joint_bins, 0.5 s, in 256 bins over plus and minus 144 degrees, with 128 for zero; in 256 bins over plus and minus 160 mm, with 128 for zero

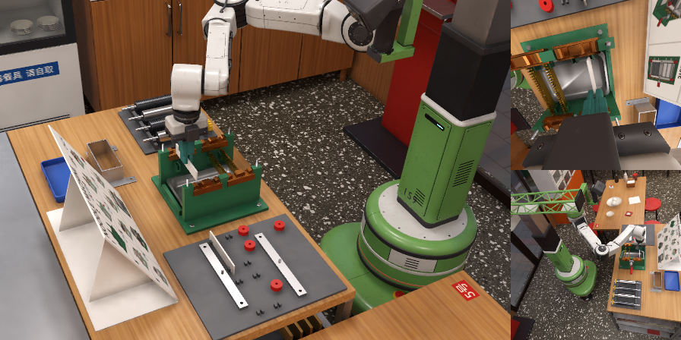R joints 54 86 -100 117 82 -83 -28, 815 -34 969, 1 0 -100, 100 1 1, 3. Torso joints 470. Base. Camera 1322 1177 1953, -40 -68 -61, -88 46 6

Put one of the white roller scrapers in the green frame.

128 127 127 127 127 128 128 1 128 128 128 128
